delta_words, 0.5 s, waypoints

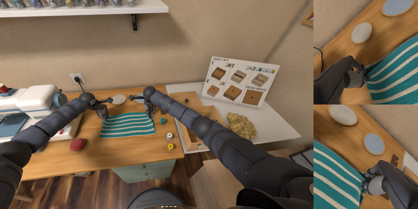R -58 630 489, 4 95 -31, -14 31 94, 0, tips 18 43 123, 22 56 127, 4 56 128, -12 44 120, -28 49 109. L -334 630 448, 5 95 -30, 13 -31 -94, 0, tips 16 -48 123, 22 -59 128, 5 -67 123, -12 -59 120, -28 -58 109. Base. Head -8 48. Camera 657, 0 74 67, 100 0 0

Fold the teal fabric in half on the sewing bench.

R down 2 tipaway 0 open 23t498484501i499511499m500510497r499519502l500518500 L left 1 down 2 tipaway 0 open 21t499521501i498494497m499502502r500493501l500490500 B500500500
